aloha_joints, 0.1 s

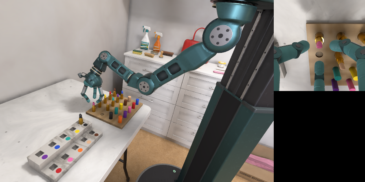R joints 36 36 75 35 -91 122, 534 -250 98, 0 0 -100, -88 -48 0, 40, tips 0 -28 152, 25 14 153, -25 14 153. Torso joints 632. Base. Camera 422 490 551, -15 -88 -46, -99 11 12
[0.626, 0.620, 1.316, 0.618, -1.589, 2.133, 0.27, 0.000, -0.028, 0.152, 0.025, 0.014, 0.153, -0.025, 0.014, 0.153, 0.632, 0.000, 0.000, 0.000]

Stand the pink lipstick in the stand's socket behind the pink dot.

[0.626, 0.609, 1.273, 0.618, -1.546, 2.103, 0.20, 0.000, -0.024, 0.152, 0.021, 0.012, 0.153, -0.020, 0.011, 0.153, 0.632, 0.000, 0.000, 0.000]
